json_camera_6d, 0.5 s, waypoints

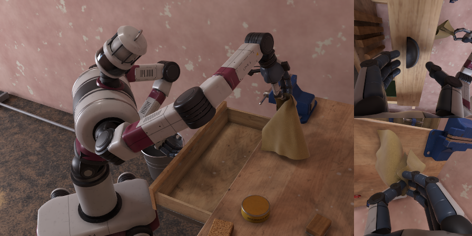R 377 -93 1514, 49 62 61, 28 -77 57, 1, tips 0 -23 142, 23 -12 140, 0 -5 144, -23 -12 140. L 8 116 1865, 85 24 -46, -9 -80 -59, 55, tips 0 37 145, 23 -36 146, 0 -35 146, -23 -36 147. Camera 1240, -10 -80 -59
{"right": {"position": [0.377, -0.093, 1.514], "rotation": [-0.826, 0.114, 0.551, 0.275, -0.773, 0.572], "gripper": 0.001, "thumb": [0.000, -0.023, 0.142], "index": [0.023, -0.012, 0.140], "middle": [0.000, -0.005, 0.144], "ring": [-0.023, -0.012, 0.140]}, "left": {"position": [0.008, 0.116, 1.865], "rotation": [0.513, -0.550, 0.660, -0.095, -0.800, -0.593], "gripper": 0.055, "thumb": [0.000, 0.037, 0.145], "index": [0.023, -0.036, 0.146], "middle": [0.000, -0.035, 0.146], "ring": [-0.023, -0.036, 0.147]}}

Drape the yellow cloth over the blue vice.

{"right": {"position": [0.410, -0.202, 1.538], "rotation": [-0.723, 0.321, 0.611, 0.051, -0.858, 0.511], "gripper": 0.000, "thumb": [0.000, -0.004, 0.135], "index": [0.023, -0.015, 0.138], "middle": [0.000, -0.017, 0.137], "ring": [-0.023, -0.016, 0.138]}, "left": {"position": [0.009, 0.116, 1.865], "rotation": [0.521, -0.542, 0.659, -0.097, -0.805, -0.585], "gripper": 0.057, "thumb": [0.000, 0.038, 0.145], "index": [0.023, -0.036, 0.146], "middle": [0.000, -0.036, 0.146], "ring": [-0.023, -0.035, 0.146]}}
